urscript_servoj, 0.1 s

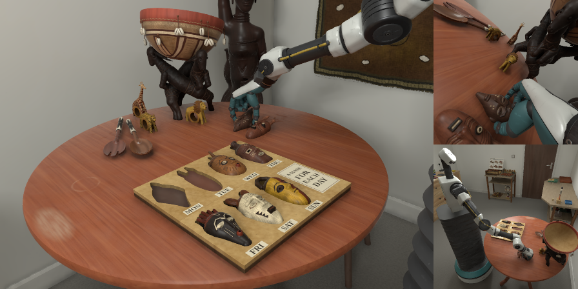R joints 14 45 41 48 -30 -1, 368 -690 15, 1 -1 -100, 83 -56 1, 36, tips 15 10 124, 15 77 125, 7 43 70, -10 40 62, -21 39 56. Torso joints 422. Base. Camera 526 381 436, -6 -90 -42, -100 8 -4
servoj([0.2363, 0.7794, 0.7188, 0.8341, -0.5310, -0.0126])
rq_move(161)
set_thumb([0.015, 0.010, 0.124])
set_index([0.015, 0.077, 0.125])
set_middle([0.007, 0.043, 0.070])
set_ring([-0.010, 0.040, 0.062])
set_little([-0.021, 0.039, 0.056])
set_torso([0.422])
set_base([0.000, 0.000, 0.0000])

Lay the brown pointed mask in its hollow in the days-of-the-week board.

servoj([0.1548, 0.8084, 0.8380, 0.7956, -0.5527, 0.1038])
rq_move(200)
set_thumb([0.016, 0.031, 0.121])
set_index([0.017, 0.059, 0.122])
set_middle([0.007, 0.043, 0.068])
set_ring([-0.010, 0.040, 0.060])
set_little([-0.020, 0.040, 0.054])
